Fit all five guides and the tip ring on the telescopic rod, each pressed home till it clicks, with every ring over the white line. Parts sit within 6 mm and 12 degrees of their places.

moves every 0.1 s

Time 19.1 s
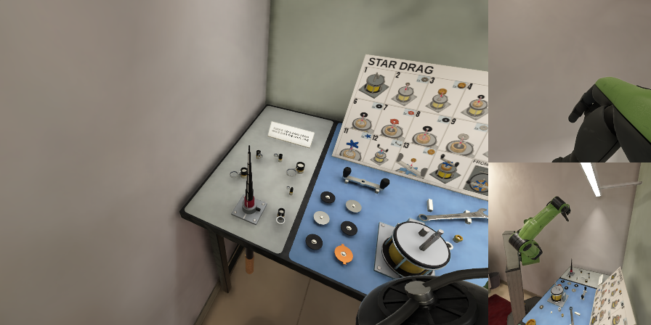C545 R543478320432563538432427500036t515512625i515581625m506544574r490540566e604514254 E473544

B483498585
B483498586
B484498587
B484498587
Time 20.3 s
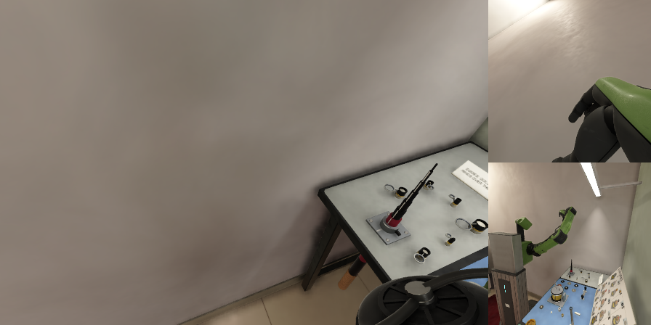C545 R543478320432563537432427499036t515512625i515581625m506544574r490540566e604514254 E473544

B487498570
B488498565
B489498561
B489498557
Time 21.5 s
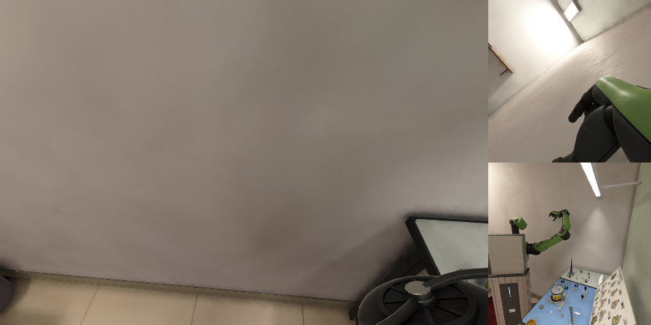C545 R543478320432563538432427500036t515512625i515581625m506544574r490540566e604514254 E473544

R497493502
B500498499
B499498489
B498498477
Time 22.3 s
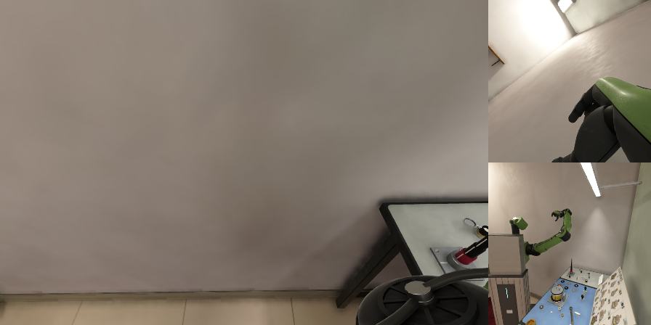C545 R543478320432563538432427500036t515512625i515581625m506544574r490540566e604514254 E473544

B493499426
B492499421
B492499417
B491499415
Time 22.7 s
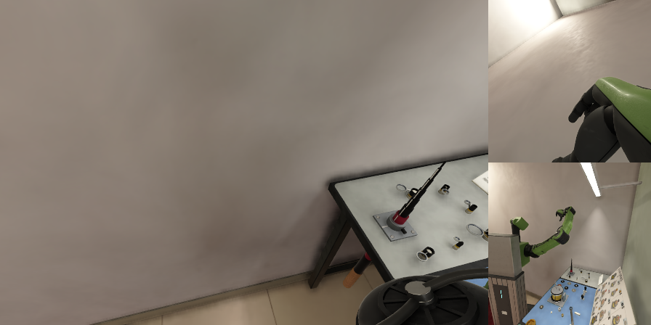C545 R543478320432563538432427500036t515512625i515581625m506544574r490540566e604514254 E473544

B492498415
B492498417
B492498421
B492498427
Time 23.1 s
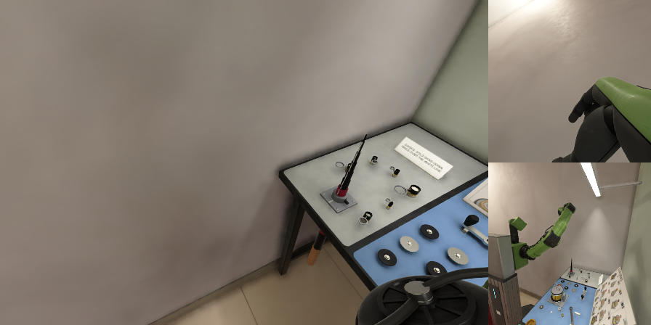C544 R545476321433563538431428499036t515512625i515581625m506544574r490540566e610514258 E473544

B493498434
B495498443
B496498452
B496498463
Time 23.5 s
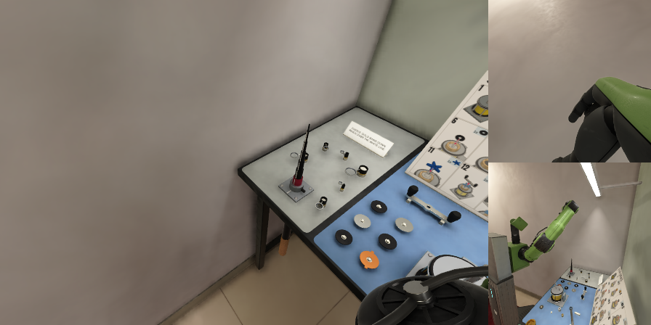C545 R546478322431562537433426500036t515512625i515581625m506544574r490540566e602514254 E473544

B497498478
R473491492 B498498490
hold
R492492505
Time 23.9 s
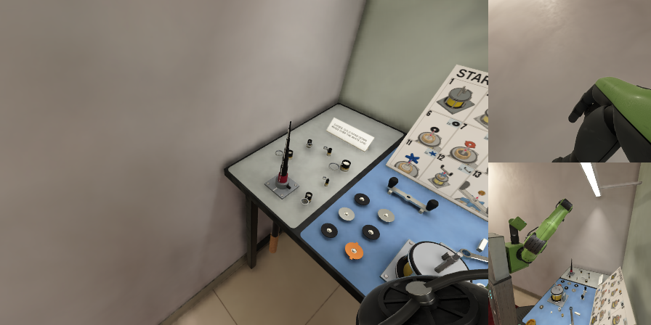C545 R541478319433564538431428499036t515512625i515581625m506544574r490540566e605514254 E473544

hold
hold
hold
hold
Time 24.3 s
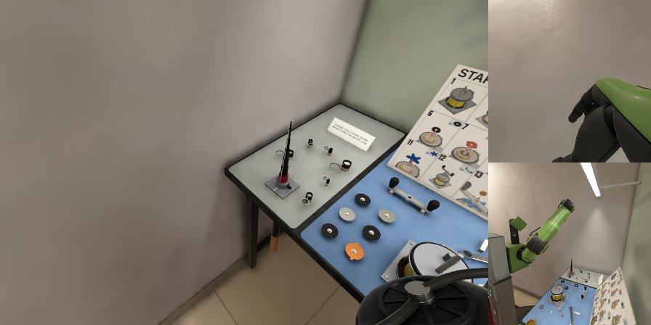C545 R543478320432563537432427499036t515512625i515581625m506544574r490540566e603514254 E473544

R489492500500500499500
hold
hold
hold
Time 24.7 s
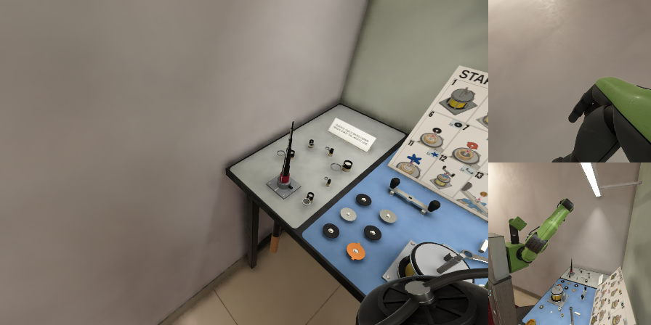C545 R543478320432563538432427500036t515512625i515581625m506544574r490540566e604514254 E473544

R494497509498500500500 B500500500
R493502520495500500500
R496511534492501499500
R498518543489501499500
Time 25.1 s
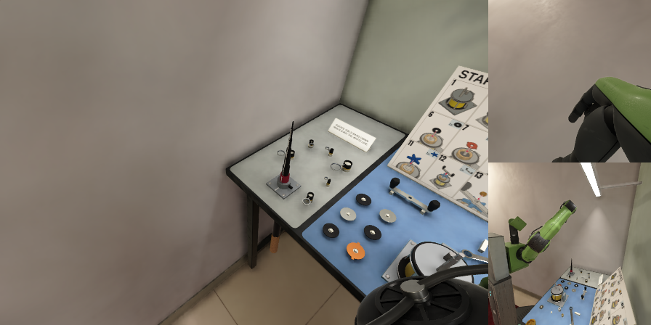C545 R543481327433566534431427505036t515512625i515581625m506544574r490540566e603513258 E473544

R498525547487502499500
R498529547487502499500
R500533545488503499500
R502536542488503499500
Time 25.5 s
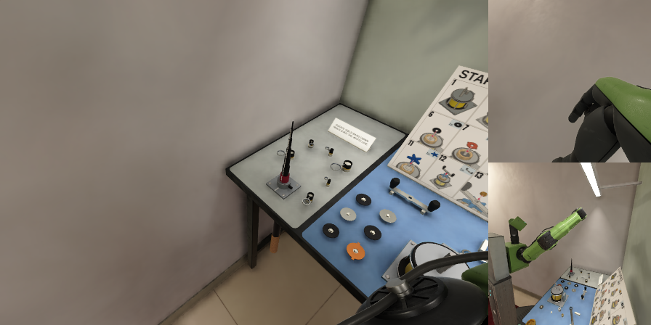C545 R543492343434571524431430519036t515512625i515581625m506544574r490540566e600512270 E473544

R503539539488504499500
R503541536488504499500
R504544532488504498500
R506546528488504498500
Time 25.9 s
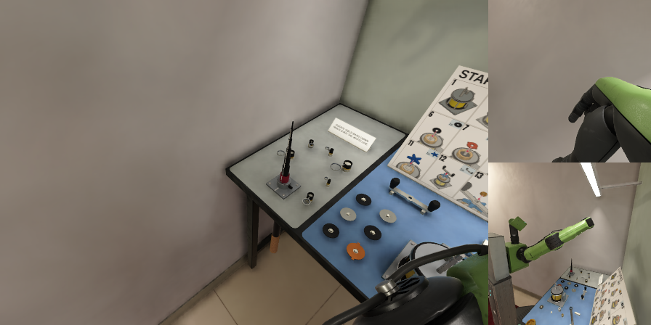C545 R546511362436576512432437536036t515512625i515581625m506544574r490540566e597515280 E473544

R507548525489505498500
R508549522489505497500
R509550518489505497500
R510551514489505497500
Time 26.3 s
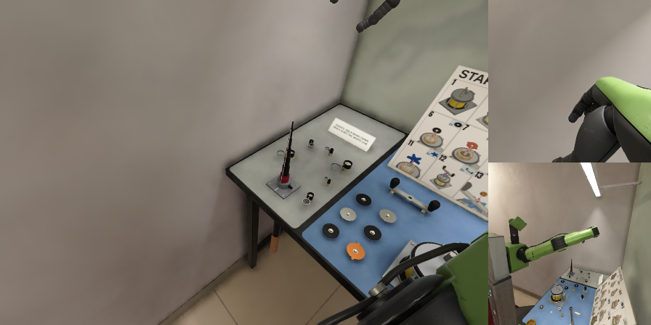C545 R550531373439579503433446550036t515512625i515581625m506544574r490540566e595520289 E473544

R511553510489505497500
R512553507489505496500
R513553503490505496500
R514552500490505496500
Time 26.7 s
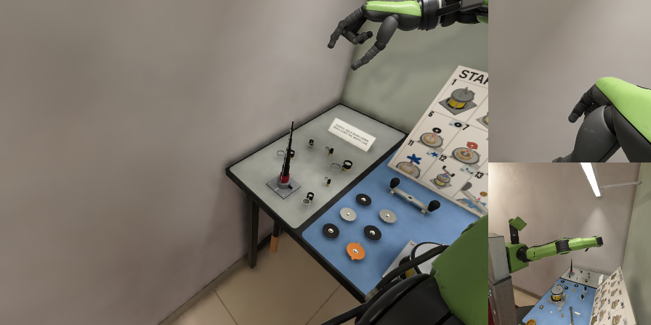C545 R556553380442582494434458563036t515512625i515581625m506544574r490540566e594526295 E473544

R515552496490505496500
R516552493490505495500
R517551489490505495500
R517550486491506495500
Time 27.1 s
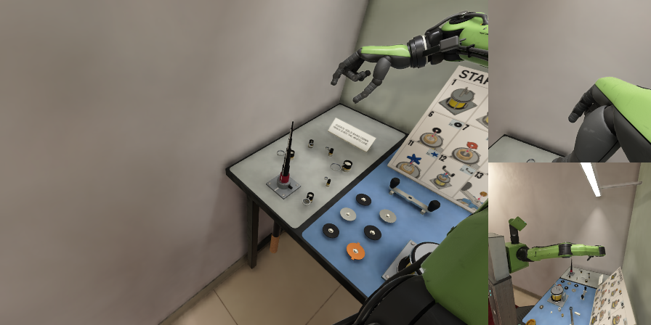C545 R563573382446583487437471572036t515512625i515581625m506544574r490540566e593533300 E473544

R517549483491506495500
R517548480491505495500
R517546477491505494500
R517545474491505494500
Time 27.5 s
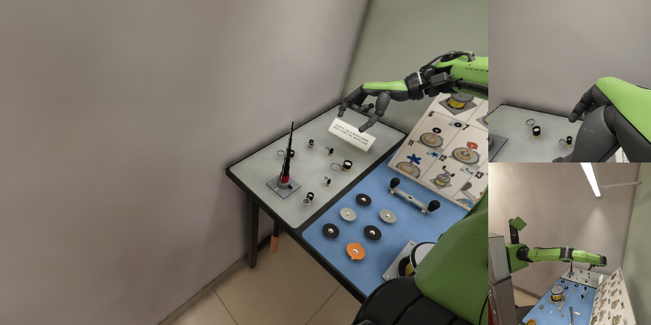C545 R574597379451584478442487580036t515512625i515581625m506544574r490540566e594540302 E473544

R514543472492504494500
R511539471494504495500
R504529474496503496500
R498517477
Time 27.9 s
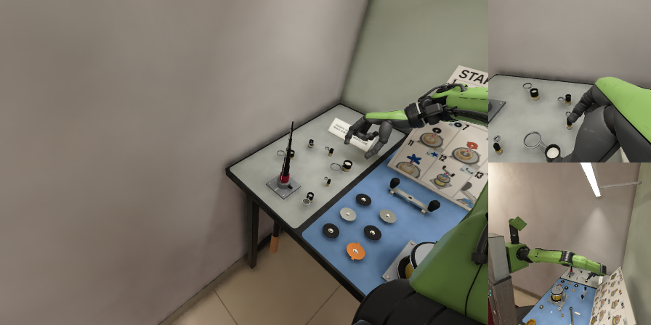C545 R580615373454584472446498584036t515512625i515581625m506544574r490540566e595546302 E473544

R495505481499500498500
hold
hold
hold
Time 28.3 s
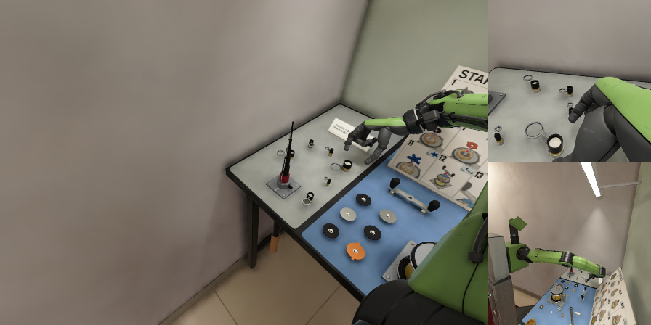C545 R581618372456585471445500584036t515512625i515581625m506544574r490540566e595547302 E473544

R492499484t500504500i500495500
R489503483500501500500
R487508483t500504500i500495500
R487509483501502500500t500504500i500495500
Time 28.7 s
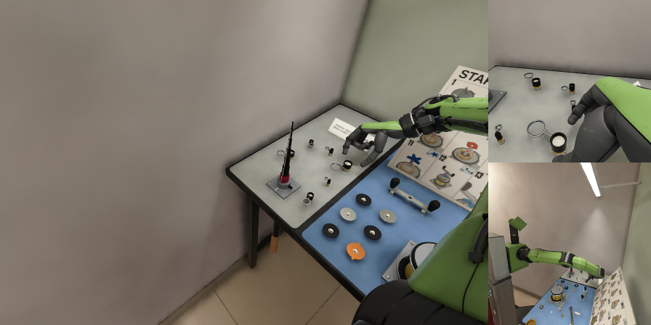C545 R579621372455585471446500584030t515515625i515577625m506544574r490540566e596548301 E473544

R488508483t500504500i500495500
R490504484500502500500t500504500i500495500
R493499485t500505500i500495500
Rt500505500i500495500
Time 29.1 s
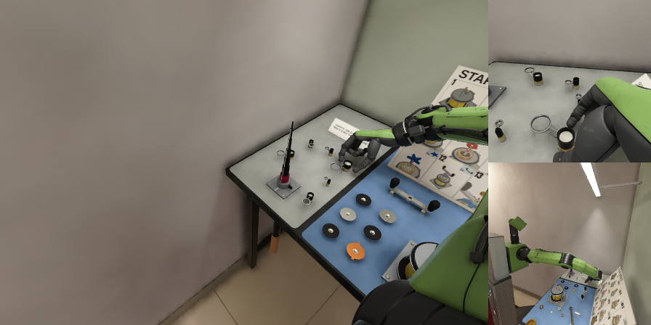C545 R576626370454584472448500585022t515520625i515571626m506544574r490540566e597549300 E473544

Rt500505500i500495500
Rt500505500i500495500
Rt500505500i500495500
R495494486t500505500i500495500
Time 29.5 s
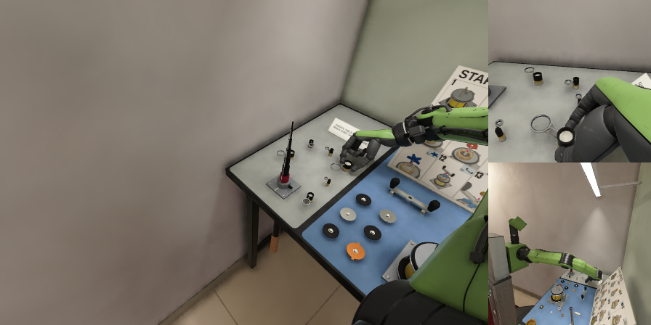C545 R576626370454585472448500585013t515526625i516565626m506544574r490540566e597549300 E473544

Rt500505500i500494500
Rt500505500i500499500
Rt501510497i502489496m500500499r500500499
R496493486t502520493i503479492m500500497r500500497
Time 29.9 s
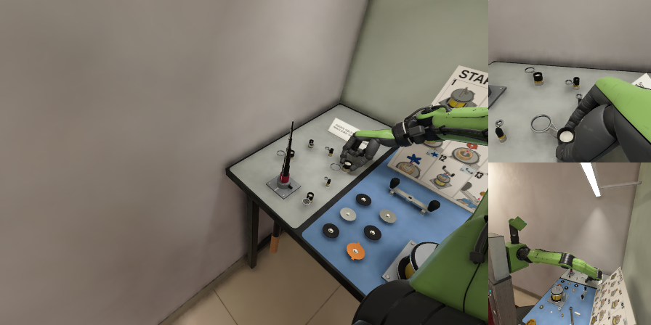C545 R576626370454584472448500585010t515529625i515564626m506544574r490540566e597549300 E473544

R496488487500498499500t503528488i505471487
R495482487500496499500t503527489m500500497r500500497
R495476486500494500500i505471488m500500497r500500497
R494471485500493501500m500500497
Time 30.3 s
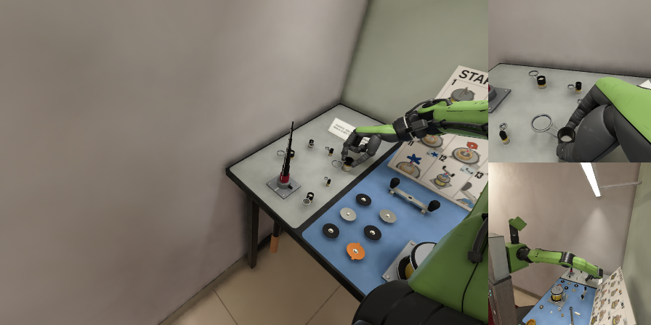C545 R576622371456584469443500582008t515531624i515563625m506544570r490540562e596547302 E473544

R486462484499490503500t502527490m500500497r500500497
R476456481497487504500
R467453479496486504500t504527489m500500497r500501497
R462454477497485504500
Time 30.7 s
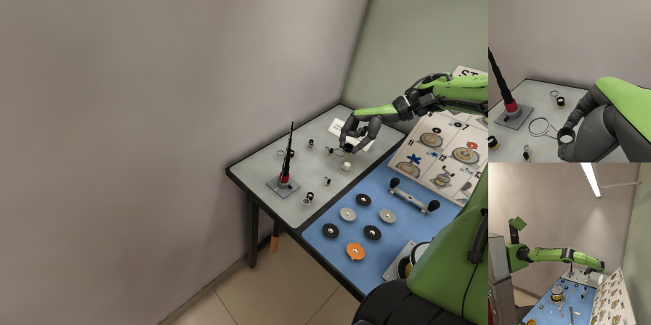C545 R569606369458581459430500571008t513530624i518562626m506544567r490540558e591541305 E473544

R461455476498486504500m500500497r500501498
R462456476498487503500
R463456477499488501500t506527489m500501497r500501499
R463457478500489500500
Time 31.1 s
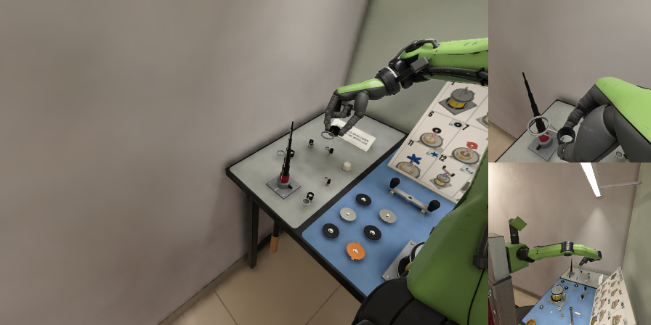C545 R554588364464578449417498556008t514530624i518562626m506545564r490542556e586530306 E473544

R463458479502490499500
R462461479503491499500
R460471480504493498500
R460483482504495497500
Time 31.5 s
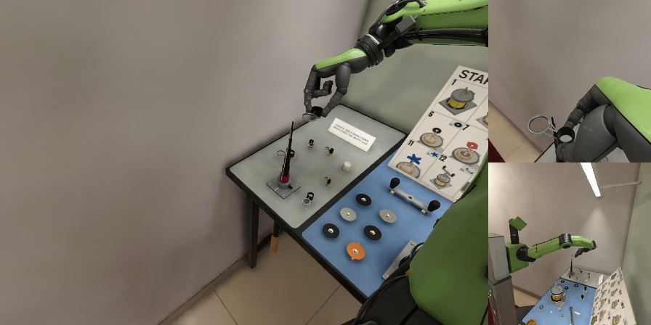C545 R538572359473581448410499544008t515530624i518562626m506545562r490542556e581517304 E473544

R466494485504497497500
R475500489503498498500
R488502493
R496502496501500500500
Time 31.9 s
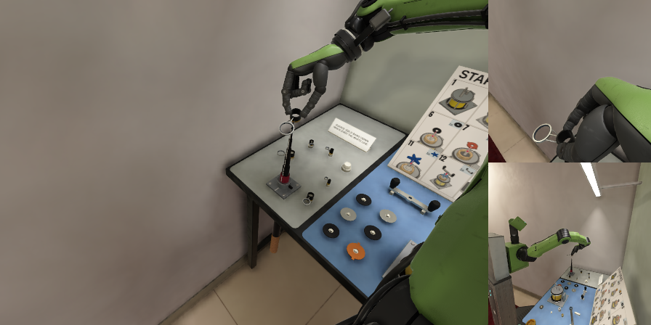C545 R528570355478584451409500541000t517540621i518550622m506545562r490542556e578511302 E473544

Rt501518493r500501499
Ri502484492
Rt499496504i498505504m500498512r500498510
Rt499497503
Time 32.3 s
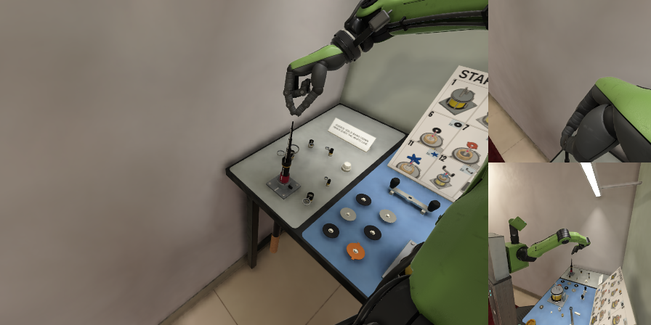C545 R528571355478584451409500541000t515541622i517552623m506544565r490542557e578512302 E473544

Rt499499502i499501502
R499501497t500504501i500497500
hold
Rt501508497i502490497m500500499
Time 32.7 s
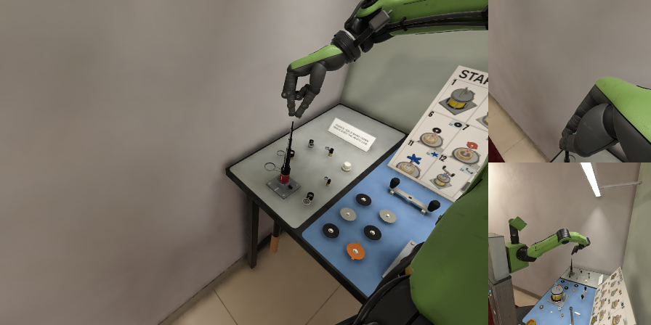C545 R528571355478584451409500541000t515540625i516553626m506543574r490540566e578512302 E473544

R502502500500501500500t501504498i501494498
R506505504500502500500t500490500i499509501
R509513507500504500500t500477500i498528501m500500501
R511525508499506501500t500473500i498528500
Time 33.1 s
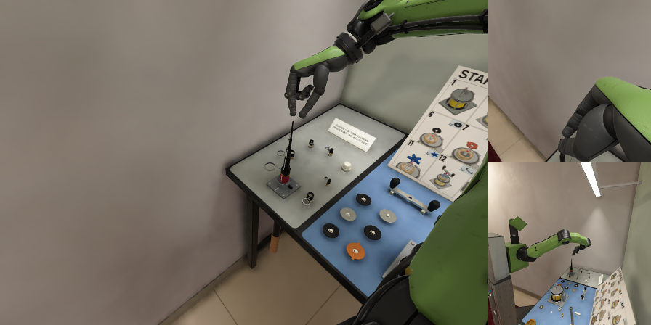C545 R530573358476584452410500544005t515532625i516562627m506543574r490540566e578514303 E473544

R509536506499507501500t500479500i499521499
R505543500498507501500
R501547495498508501500
R500548493499509501500
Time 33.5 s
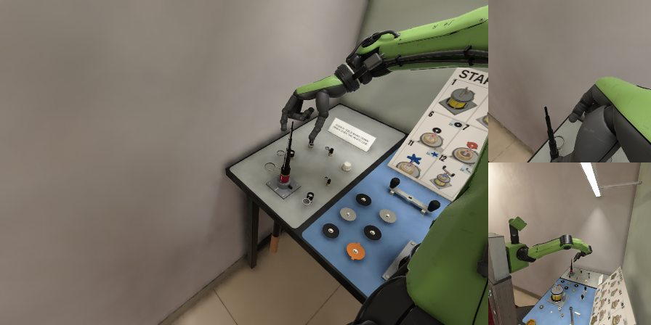C545 R532590360469582452415499553036t515511625i515582626m506543574r490540566e582522306 E473544

R500545493500509500500
R500541493501509499500
R500533493501508498500
R500523493501506498500
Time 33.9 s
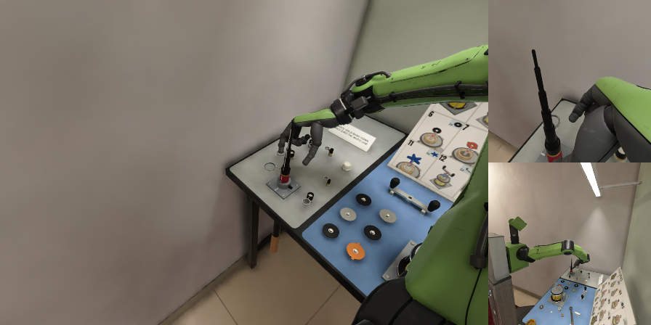C545 R532608360464582456423500563037t515511625i515582626m506543574r490540566e586531307 E473544

R500512494501504499500
R500504495
hold
hold
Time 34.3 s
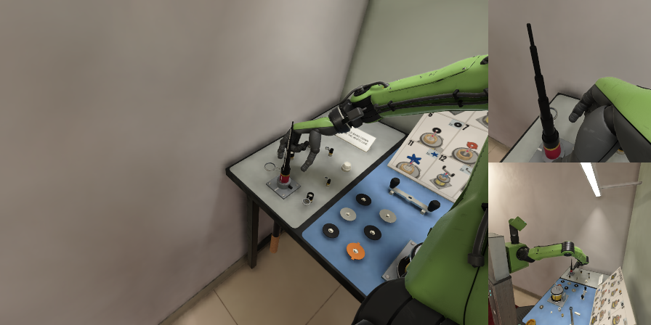C545 R532612360463583458425500566037t515511625i515582626m506543574r490540566e586532307 E473544

hold
hold
R500497493501497499500
R499496491502495498500
R498496490503492498500
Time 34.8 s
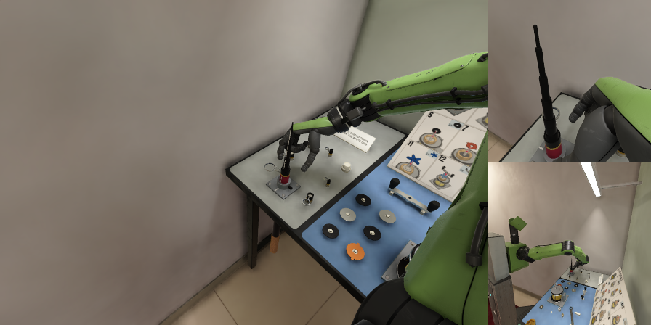C545 R531612359466584458422500562037t515511625i515582626m506543574r490540566e585532307 E473544

R498495489503489497500
R498496489503488498500
R498496491503490498500
R499498492502494499500
